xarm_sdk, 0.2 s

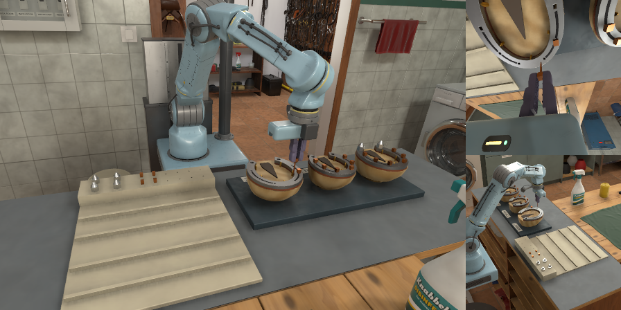R 580 172 167, 0 0 -100, 0 100 0, 8. Base. Camera 1159 -196 486, -85 30 -44, 31 95 3
arm.set_servo_cartesian([579.6, 172.4, 166.8, -179.8, -0.2, -179.8])
arm.set_gripper_position(90)
base.move(0.0, 0.0, 0.0)

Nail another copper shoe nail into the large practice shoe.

arm.set_servo_cartesian([582.8, 175.3, 158.8, -179.9, 0.1, -179.8])
arm.set_gripper_position(0)
base.move(0.0, -0.2, 0.0)
